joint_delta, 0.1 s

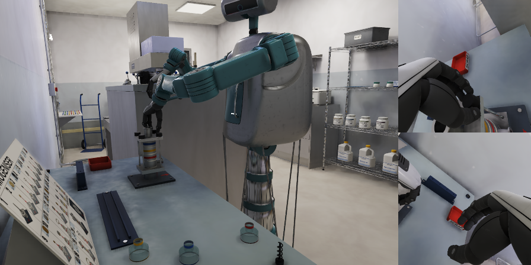R joints 68 60 -53 133 59 -92 59, 417 -231 343, 0 0 -100, 100 8 0, 38, tips 14 20 124, 24 73 125, 7 73 125. L joints 72 13 -83 94 49 -63 37, 457 -75 208, 0 1 -100, -69 72 1, 23, tips 17 -28 124, 24 -66 125, 6 -65 126. Torso joints 449. Base. Camera 490 1068 393, -20 -96 -18, -98 21 -3

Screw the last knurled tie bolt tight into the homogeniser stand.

R499501500500500501499500t500500500i500500500m500500500 L472431509506342301814497t498498500i499501500m500503499 B500500500
